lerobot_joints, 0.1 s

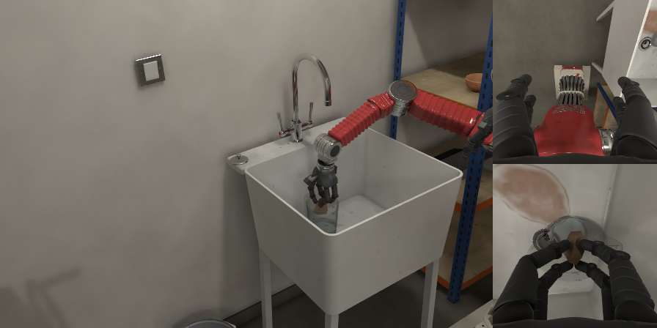R joints -32 121 30 77 108 -72 91, 587 -581 152, 1 -12 -99, 8 -99 12, 12, tips 19 -13 145, 18 15 146, -18 7 143, -18 -11 144. L joints 145 6 -76 71 -58 115 -13, 471 -28 511, 0 0 -100, 0 -100 0, 126, tips 18 74 147, 18 -74 147, -18 -74 147, -18 74 147. Torso joints 163. Camera 1497 595 1149, -41 -77 -49, -86 50 -9
{"right_j1.pos": -31.7, "right_j2.pos": 120.6, "right_j3.pos": 29.5, "right_j4.pos": 76.7, "right_j5.pos": 107.8, "right_j6.pos": -71.5, "right_j7.pos": 90.6, "right_grip.pos": 9, "right_thumb_x.pos": 18.9, "right_thumb_y.pos": -13.3, "right_thumb_z.pos": 145.1, "right_index_x.pos": 18.4, "right_index_y.pos": 14.6, "right_index_z.pos": 145.9, "right_middle_x.pos": -18.4, "right_middle_y.pos": 6.6, "right_middle_z.pos": 143.0, "right_ring_x.pos": -18.4, "right_ring_y.pos": -10.5, "right_ring_z.pos": 144.3, "left_j1.pos": 145.5, "left_j2.pos": 5.7, "left_j3.pos": -76.1, "left_j4.pos": 71.0, "left_j5.pos": -57.6, "left_j6.pos": 115.4, "left_j7.pos": -12.6, "left_grip.pos": 100, "left_thumb_x.pos": 18.4, "left_thumb_y.pos": 74.0, "left_thumb_z.pos": 146.6, "left_index_x.pos": 18.4, "left_index_y.pos": -74.0, "left_index_z.pos": 146.6, "left_middle_x.pos": -18.4, "left_middle_y.pos": -74.0, "left_middle_z.pos": 146.6, "left_ring_x.pos": -18.4, "left_ring_y.pos": 74.1, "left_ring_z.pos": 146.5, "t1.pos": 163.2}

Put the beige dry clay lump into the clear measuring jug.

{"right_j1.pos": -35.6, "right_j2.pos": 120.0, "right_j3.pos": 30.8, "right_j4.pos": 74.3, "right_j5.pos": 110.7, "right_j6.pos": -69.7, "right_j7.pos": 87.8, "right_grip.pos": 0, "right_thumb_x.pos": 17.9, "right_thumb_y.pos": -9.3, "right_thumb_z.pos": 143.1, "right_index_x.pos": 18.4, "right_index_y.pos": 4.6, "right_index_z.pos": 141.9, "right_middle_x.pos": -18.4, "right_middle_y.pos": 5.6, "right_middle_z.pos": 142.0, "right_ring_x.pos": -18.4, "right_ring_y.pos": -6.5, "right_ring_z.pos": 142.3, "left_j1.pos": 145.5, "left_j2.pos": 5.6, "left_j3.pos": -76.2, "left_j4.pos": 71.0, "left_j5.pos": -57.6, "left_j6.pos": 115.4, "left_j7.pos": -12.6, "left_grip.pos": 100, "left_thumb_x.pos": 18.4, "left_thumb_y.pos": 74.0, "left_thumb_z.pos": 146.6, "left_index_x.pos": 18.4, "left_index_y.pos": -74.0, "left_index_z.pos": 146.6, "left_middle_x.pos": -18.4, "left_middle_y.pos": -74.0, "left_middle_z.pos": 146.6, "left_ring_x.pos": -18.4, "left_ring_y.pos": 74.1, "left_ring_z.pos": 146.5, "t1.pos": 163.3}
